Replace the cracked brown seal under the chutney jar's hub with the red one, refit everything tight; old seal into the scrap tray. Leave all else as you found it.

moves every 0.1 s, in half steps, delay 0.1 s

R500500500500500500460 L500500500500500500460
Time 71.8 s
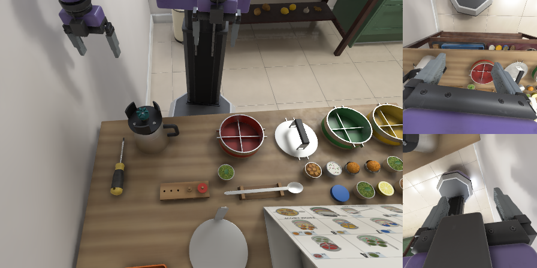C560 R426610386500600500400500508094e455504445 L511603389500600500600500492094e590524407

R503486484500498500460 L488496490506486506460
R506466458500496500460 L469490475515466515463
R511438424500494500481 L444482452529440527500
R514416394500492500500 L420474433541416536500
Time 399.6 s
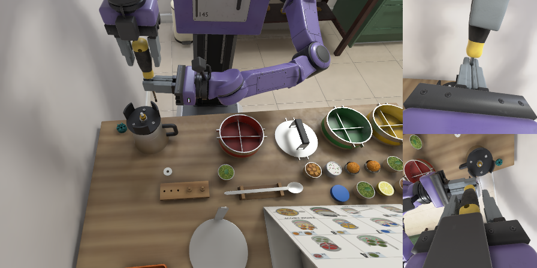C560 R469586349500600500400500505050e449527431 L465604349400500505505499600005e590619390

R502498448470500503500 L502490504568500496500
R501498428456500502500e498496508 L504480502596500495500
R499498414448500502500 L504466498614500494500
R499494408442500502500 L504454490622500494500
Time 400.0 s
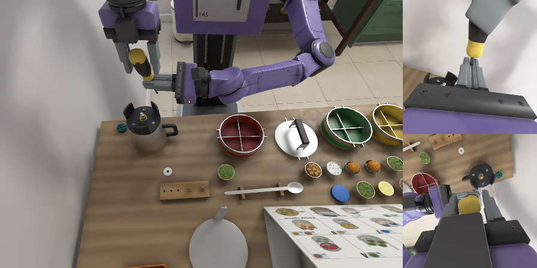C560 R469586341499599484400500505050e450527431 L465602350400500505505462592005e591616389

R499492410444500502500 L503446484618498494500
R501492422450500502500 L503446478604498496500
R500494440462500503500 L503454480578500497500e494462492
L503470486546500498500e494482496
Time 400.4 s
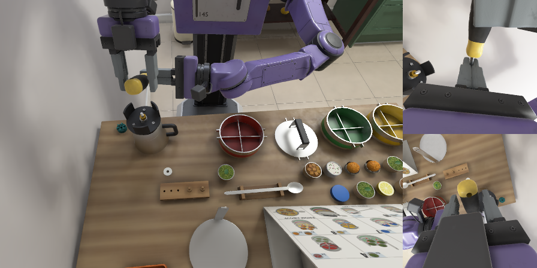C560 R469585327498590456400500505050e451526433 L465594347400500505502415552005e592607387

L500486494
R500498496
hold
hold
hold
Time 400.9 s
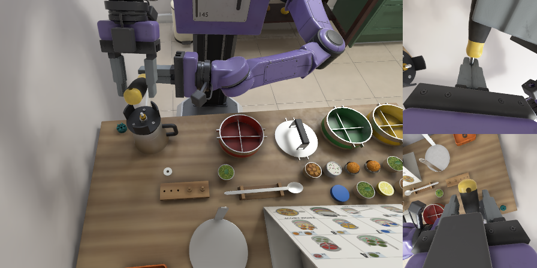C560 R469585324497587450400500505050e452526433 L465591346400500505502408539005e591605386

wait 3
L500500502
hold
hold
L500500500
hold
R500500500500500500460
R500500500500500500460
R500500500500500500460
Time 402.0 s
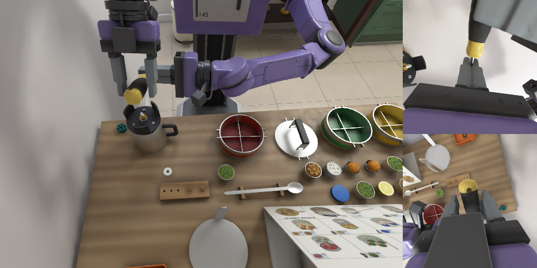C560 R469585324497587450400500505050e452526433 L465591346400500505502408539005e591605386

R500500500500500500490
R500500500500500500490
R500500502500500500490
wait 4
R500500500
hold
hold
L500500500500500500540
hold
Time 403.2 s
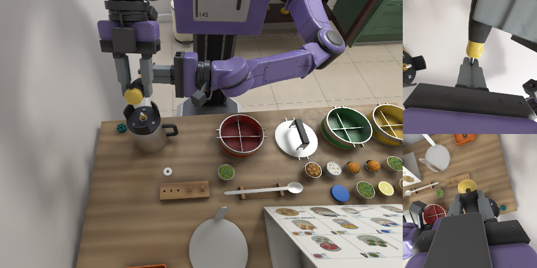C560 R469585324498587450400500505033e452526433 L465591346400500505502408539005e591605386

hold
hold
R488500500 L514500501
R462502499 L540500499
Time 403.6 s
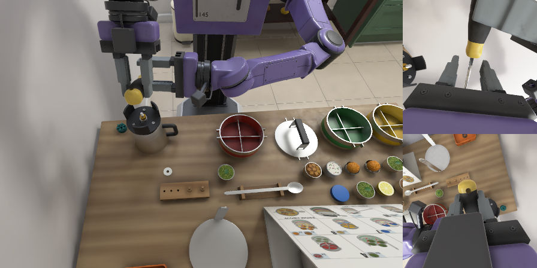C560 R469585324497587450400500505033e452526433 L465591346400500505502408539045e591605386

R442512492504498500500 L566506498498500498500
R433530482508496500500 L578516499490502496500
R433552468516494501500 L574536501478506487500
R432574451522492501500 L562564504463510479500
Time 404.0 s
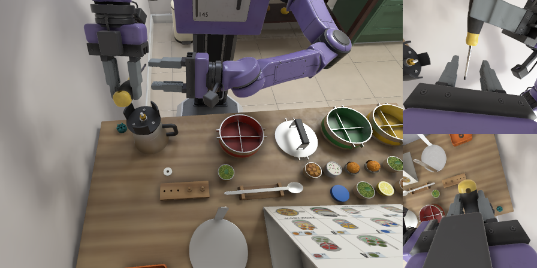C560 R462587323498587452400500504033e447527432 L473592346400501505501409541045e598606388

R426592439528490501500 L554594506445516468500
R420604433530488501500 L552624510429520459500
R418610433532488501500 L550642508418522451500
R422616437530490501500 L544656508410524447500e524470505
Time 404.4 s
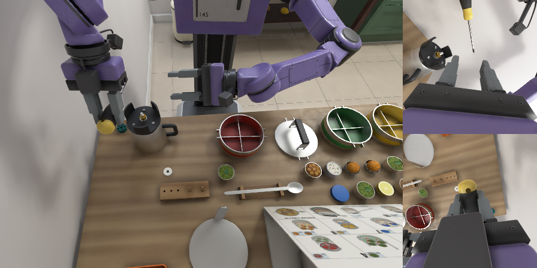C560 R450600315500593464400499499033e442537417 L483605347402517509492423563045e605606390

R432624445526490501500 L532656503408526445500e508462498
R446636456520492501500 L518654499410526445500
R463642471514494501500 L506636494420522451500
R481644483 L500610494433518460500
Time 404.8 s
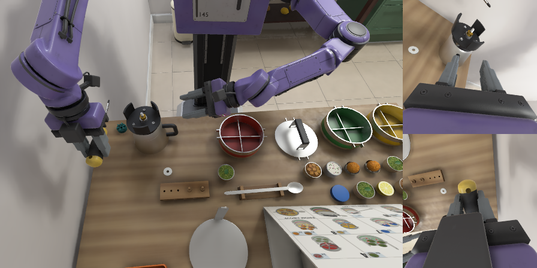C560 R439619305501598480400500493033e439556400 L489630347413549504486466593045e608601390

R492630494 L500574496453512472500
R500606498 L500540498
R502572500 L502516500488502494500
R502538500
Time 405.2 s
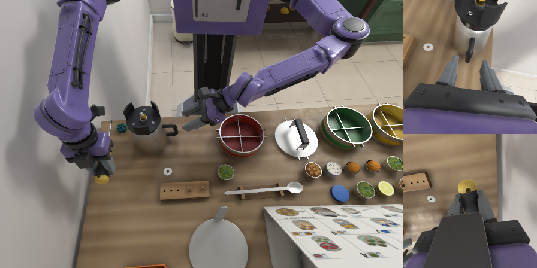C560 R436641303501599483400500492033e439567394 L489644347423564494491498600045e605597388

hold
hold
hold
hold
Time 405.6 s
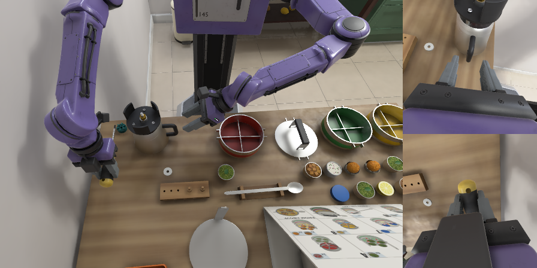C560 R436646303501598483400500491033e439569393 L489645347424564493491500600045e605597388

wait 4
R502528502
R502558502
R500590502
R500602500
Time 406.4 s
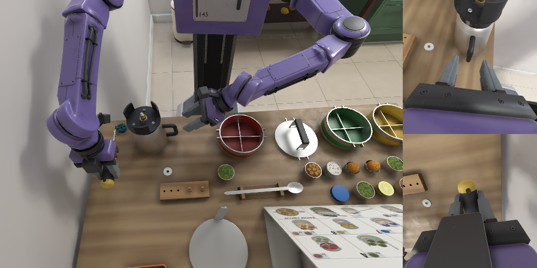C560 R437649303501598483400500492033e439570393 L489645347424564493491500600045e605597388

R500592500
R500572500
R500542500
R500520500
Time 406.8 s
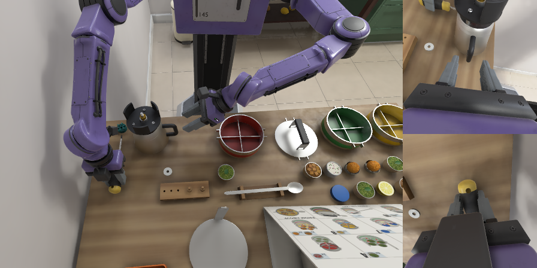C560 R437664303501599483400500491033e440578391 L489645346424564493491500600045e605597388

hold
hold
hold
R502500502500500500511
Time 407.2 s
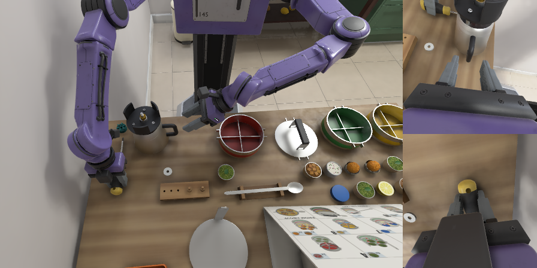C560 R436667303501598483400500491033e440580390 L489645347424564493491500600045e605597388

hold
hold
hold
R500494500
R500466500
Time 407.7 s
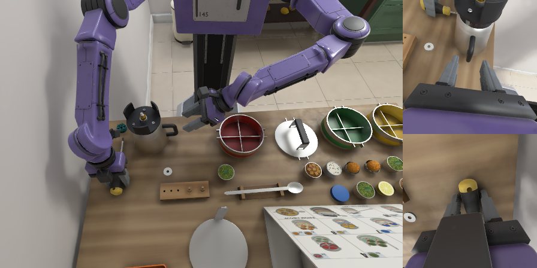C560 R437667303501598483400500491044e440580390 L489645347424564493491500600045e605597388

R502436498
R512412494502502500500
R528410491504502500500
R553432478508504500500
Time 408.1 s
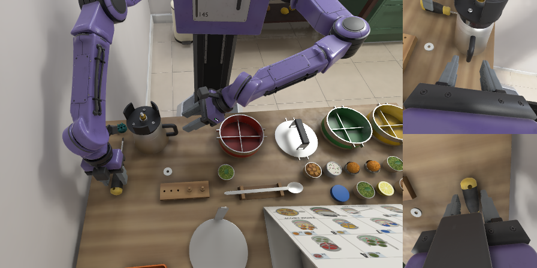C560 R437659303501598483400500492044e440576391 L489645347424564493491500600045e605597388

R575462467510504500500
R599490472514506501500
R619504488516506501500
R622508510516508501500
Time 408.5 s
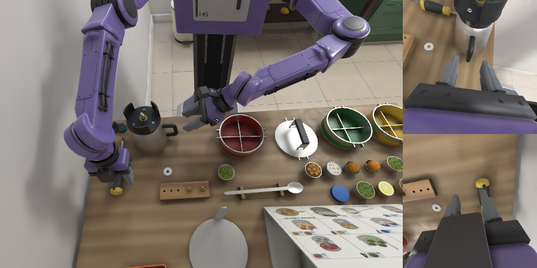C560 R447650299501599487400500494044e448581388 L489645347424564493491500600045e605597388

R603510528514506501500
R577508541510504500500 L500498502
R556508548508504500500
R548508554
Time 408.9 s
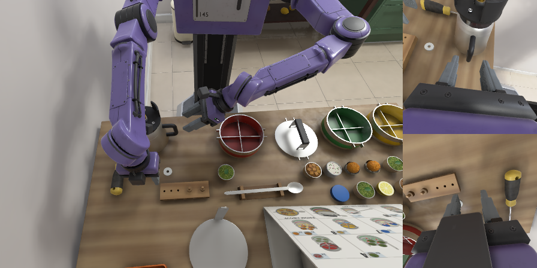C560 R464652301500600495400500498044e458587387 L489645347424564493491500600045e605597388

R546510558506502498500
R546510558506502498500
R534506543
R519504525
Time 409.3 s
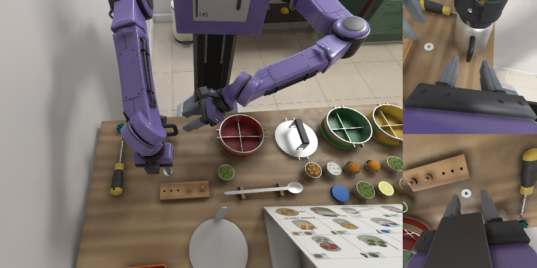C560 R472654310500600498400500499044e458573390 L489645347424564493491500600045e605597388

hold
hold
hold
hold
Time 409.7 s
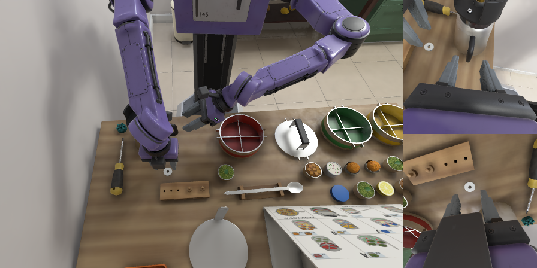C560 R474654313500600500400500500044e459570391 L489645347424564493491500600045e605597388

R500518502500500500493
R500538502
R500558500
R500564500
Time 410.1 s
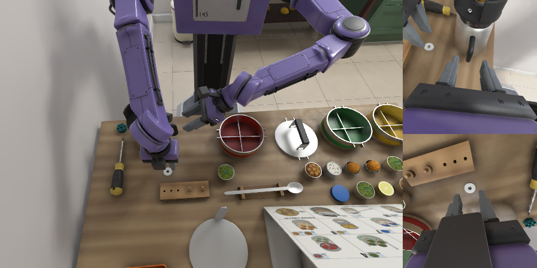C560 R474657313500600500400500500037e459571390 L489645347424564493491500600045e605597388

R500558500
R500548500
R500530500
hold
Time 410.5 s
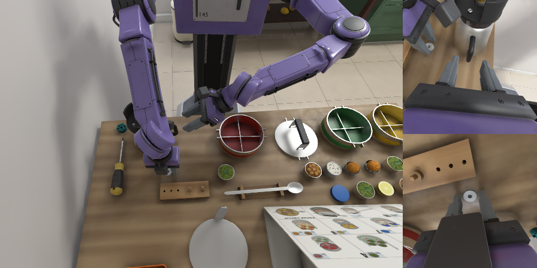C560 R474666313500600500400500500037e459577389 L489645347424564493491500600045e605597388

hold
hold
hold
R500500500500500500488
hold
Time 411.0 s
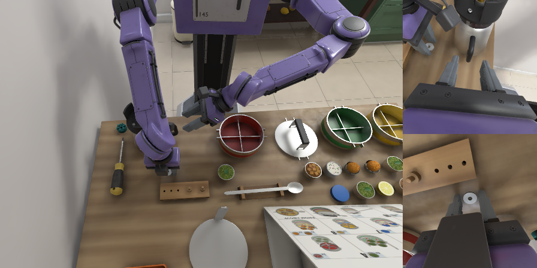C560 R474668313500600500400500500037e460578388 L489645347424564493491500600045e605597388

hold
hold
R500482500
R500450500
R500408500e489446516
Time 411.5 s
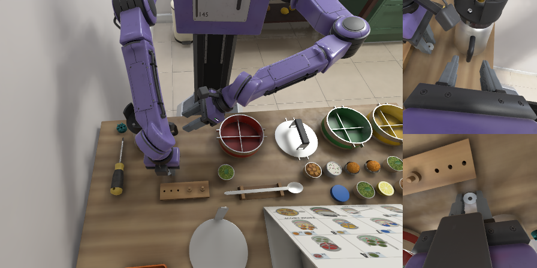C560 R474667313500600500400500499027e460578388 L489645347424564493491500600045e605597388

R500370500498500500500e485426523
R498346502496500500500e485416529
R498334504e489418534
R489342522494500500500e482404547
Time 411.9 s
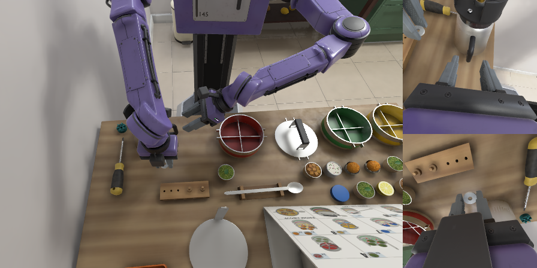C560 R474647313500600498400500500027e458568391 L489645347424564493491500600045e605597388

R474358549492500500500e467384571
R457394584488500502500e450366596
R440438618486500501500
R433476634484500499500
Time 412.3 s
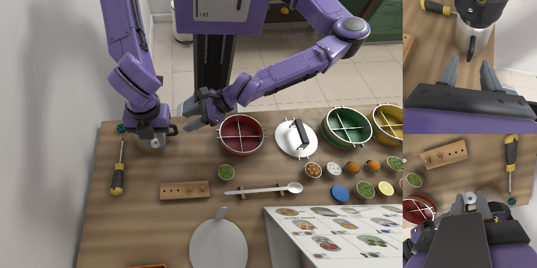C560 R470625320500600493400500500027e453550401 L489645346424564493491500600045e605597388

R433498634486500499500
R444510612482500499500
R457518580474500501500
R474520549474500501500
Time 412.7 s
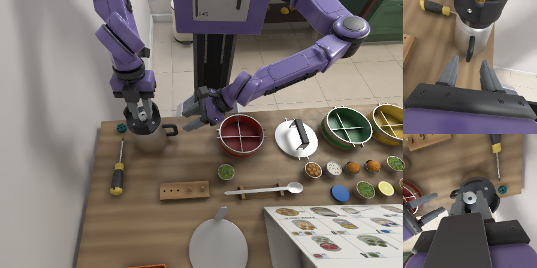C560 R460624340500599483400500500027e444533421 L489645347424564493491500600045e605597388

R487516526480500499500
hold
hold
hold
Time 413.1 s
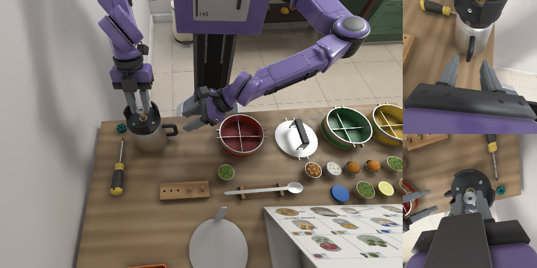C560 R458626345500596472400500500027e442529429 L489645347424564493491500600045e605597388

hold
R500502500 L484512499
R500508498 L468526499
R500510498 L454540498
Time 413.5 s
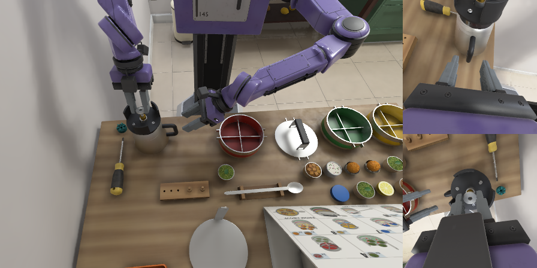C560 R458627345500596472400500500027e442529429 L488645346424564493491500600045e604597388

R498510498 L450544496
R500506498 L452542496
R500504498 L458534496500498500500
R502502496504500500500 L470524499
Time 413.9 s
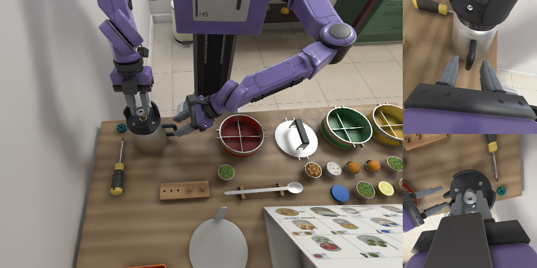C560 R457628344500596472400500500027e442529429 L480652346424564493491500600045e597601386

R500502496508500500500
R500502496510500500500
R500504498512500500500
R500506500510500500500
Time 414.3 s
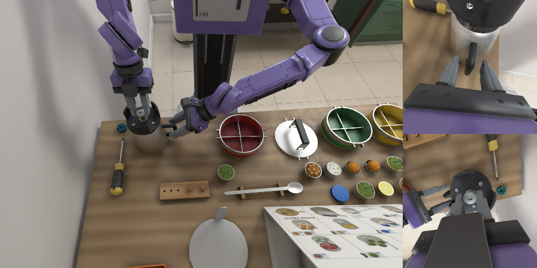C560 R458628344500597476400500500027e442530427 L477655346424564492490500599045e593602386

R500508500508500500500
hold
hold
hold
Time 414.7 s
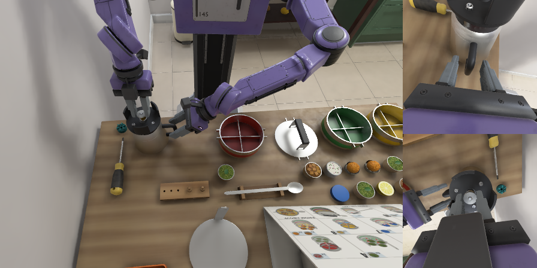C560 R457630344500598480400500500027e442532425 L477655346424564492490500599045e593602386

hold
R500502502
R500504502
R500506502502500500500
R500508502506500500500
R500508500514500501500
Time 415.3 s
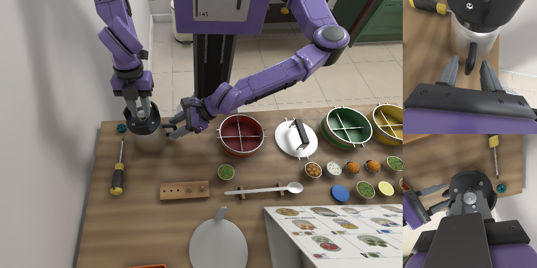C560 R457630344500598480400500500027e442532424 L477655346424564492490500599045e593602386

R500508500524500501500
R500508498528500499500
R500506498530500499500
hold
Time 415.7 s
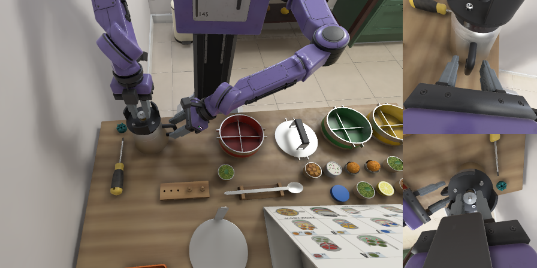C560 R458631344500600491400500500027e442534420 L477655346424564492490500599045e593602386

R502502500512500500500
hold
hold
hold
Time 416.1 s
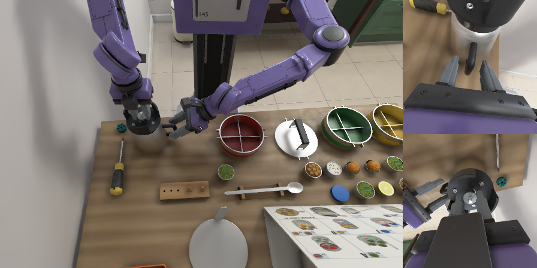C560 R458632344500600500400500500027e442537416 L477655346424564492490500599045e593602386

hold
hold
hold
R500502500
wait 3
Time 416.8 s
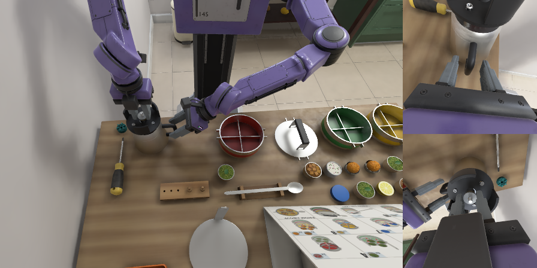C560 R458632344500600500400500500027e443537416 L477655346424564492490500599045e593602386

R500502500500500500516 L500500500500500500460
L500500500500500500460
L500500500500500500460
hold
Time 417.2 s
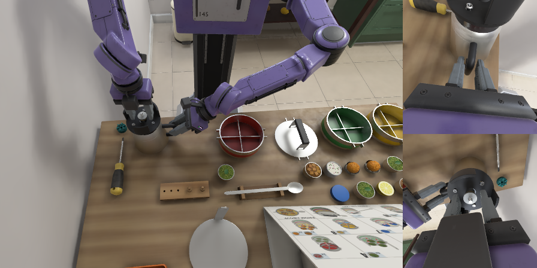C560 R458632344500600500400500500043e443537416 L477655346424564492490500599013e593602386

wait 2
R500486500
R500458500
R490434502
R472430509e477484535
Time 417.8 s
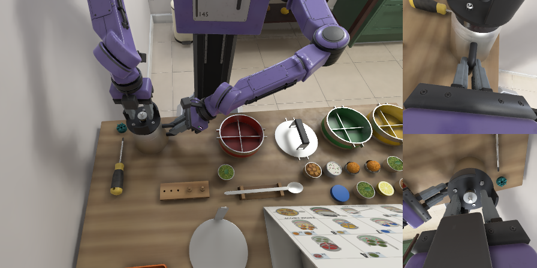C560 R458631344500600500400500500043e443536417 L477655346424564492490500600014e593602386

R443448522
R411476533
R386500542
R374518545
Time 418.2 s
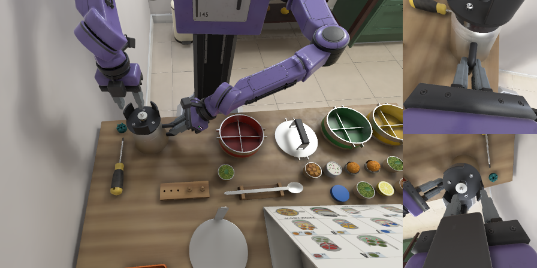C560 R451621346500600500400500500043e438534423 L477655346424564492490500600014e593602386

R388540542
R419572531
R453604518e465530479
R478632507
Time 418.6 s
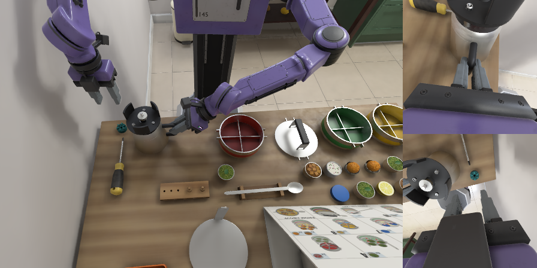C560 R432626353500600500400500500043e428535428 L477655346424564492490500599014e593602386

R492636504
R498618502
R500586502
R502548500
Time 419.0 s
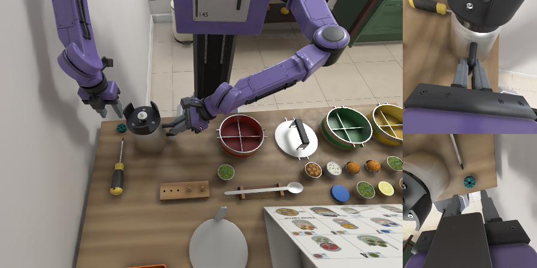C560 R430647354500600501400500500043e425541421 L477655346424564492490500600014e593602386

hold
hold
hold
R500522500
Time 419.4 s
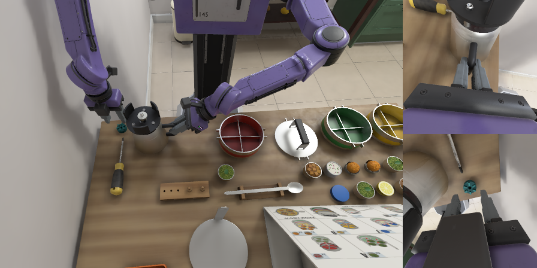C560 R430653354500600500400500500043e425544418 L477655346424564492490500600014e593602386

R500542500
R500562502
R500568500
R500562500
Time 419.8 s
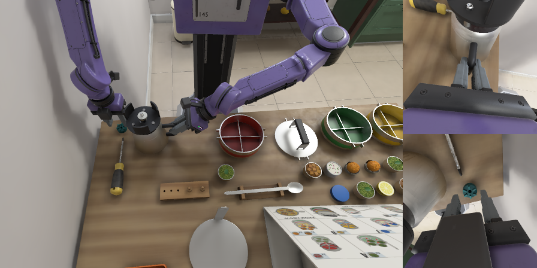C560 R430660354500600500400500500043e425546415 L477655346424564492490500600014e593602386

R500552500
R500532500
hold
hold
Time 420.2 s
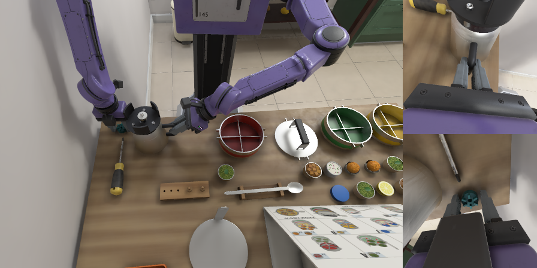C560 R430667354500600500400500500043e426550410 L477655346424564492490500600014e593602386

hold
hold
R500500502500500500460
R500500500500500500460
R500500500500500500460
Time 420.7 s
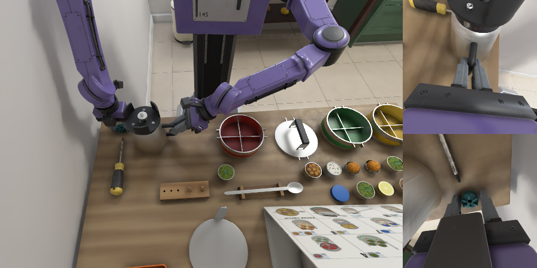C560 R430668354500600500400500500031e426550410 L477655346424564492490500600014e593602386

R500500500500500500490
R500482500500498500490
R500448500500494500490e491476528
R500406500500488500500e488458550
R502368500500484500500e488446568
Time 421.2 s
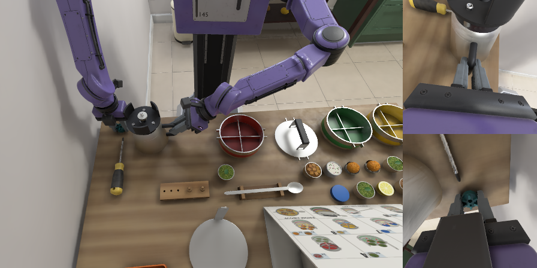C560 R430666354500600500400500499031e425549411 L477655346424564492490500600014e593602386

R502344500500482500500e491442578
R506332500502478500500e495446578
R526340493502462500500
R561362480502438500500
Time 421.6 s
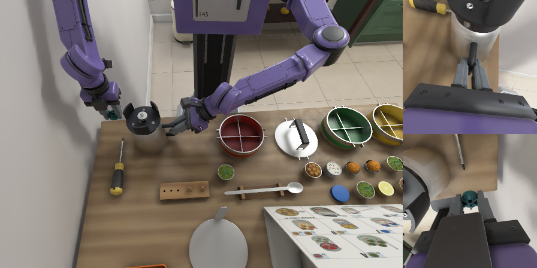C560 R430643354500600499401500490031e424540423 L477655346424564492490500600014e593602386

R597402466500412500500
R626446455500396500500
R628480453500394500500
R610500460500400500500
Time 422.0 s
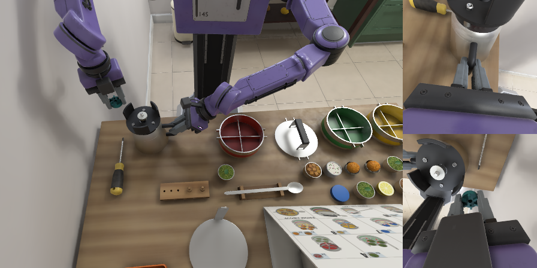C560 R442625350500600500413500451031e426538425 L477655346424564492490500599014e593602386

R577508473500406498500
R545512486500404498500e481534471
R520512493498408498500e467536483
R506510498498414500500
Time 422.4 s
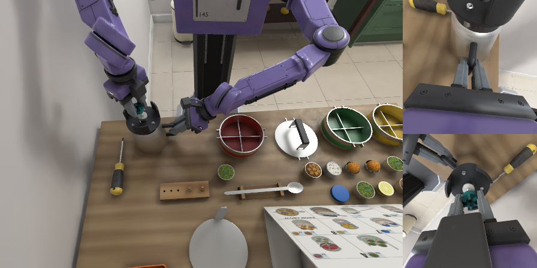C560 R457625344500600501451500413031e428542418 L477655346424564492490500600014e593602386

R500508500498434500500
hold
R500502500
hold
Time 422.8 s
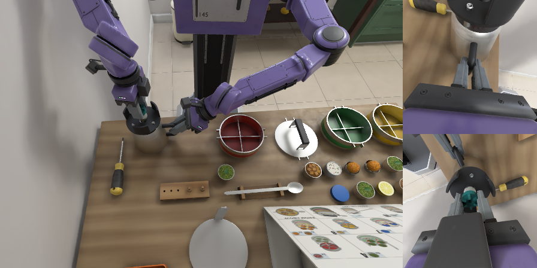C560 R457627344500600500490500401031e423546416 L477655346424564492490500600014e593602386

hold
hold
R502502500
R502504500
R500508500
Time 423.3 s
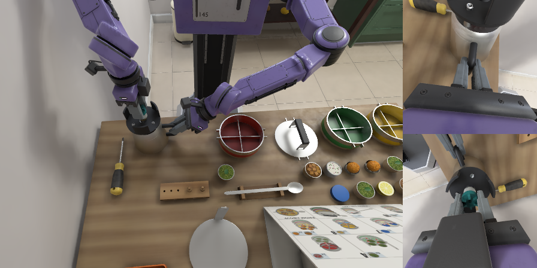C560 R457627344500600500491500400031e423546416 L477655346424564492490500600014e593602386

R500512502
R500512502
R500512502
R500510500
